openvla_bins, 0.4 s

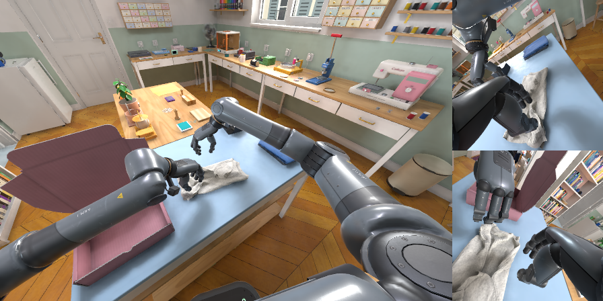R -94 1 670, 0 73 68, -99 8 -10, 33, tips 17 22 124, 26 72 125, 6 72 124, -15 72 121. L -120 120 558, 4 71 70, -57 59 -57, 33, tips 17 -22 124, 26 -72 125, 6 -71 125, -15 -72 121. Base. Head -14 43. Camera 579, 0 -73 -68

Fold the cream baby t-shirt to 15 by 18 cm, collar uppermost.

157 130 129 129 154 153 223 128 112 128 129 145 128 128 145 128 127 144 128 121 117 141 122 103 108 223 128 146 128 130 110 128 128 110 128 126 111 128 128 128 128 128 128
